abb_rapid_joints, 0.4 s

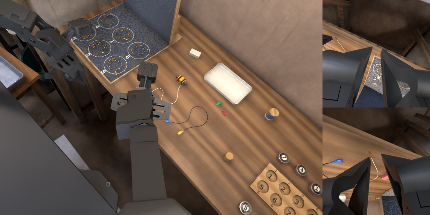R joints 49 28 91 -4 44 16, 409 -88 38, 23 19 -95, -57 82 3, 20. L joints 53 14 104 2 39 50, 345 92 85, 22 -31 -92, 6 95 -31, 16. Camera 204 -283 636, 39 25 -89, 68 -72 10
T_ROB_R: MoveAbsJ [48.6,28.0,90.8,-3.9,43.9,16.1], vmax, fine, tool0;
T_ROB_R: g_MoveTo 20.0;
T_ROB_L: MoveAbsJ [52.5,14.3,104.0,1.8,39.3,49.7], vmax, fine, tool0;
T_ROB_L: g_MoveTo 16.0;

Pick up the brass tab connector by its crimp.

T_ROB_R: MoveAbsJ [48.6,28.5,90.7,-4.2,43.6,15.8], vmax, fine, tool0;
T_ROB_L: MoveAbsJ [52.6,14.4,104.0,1.6,39.3,49.6], vmax, fine, tool0;
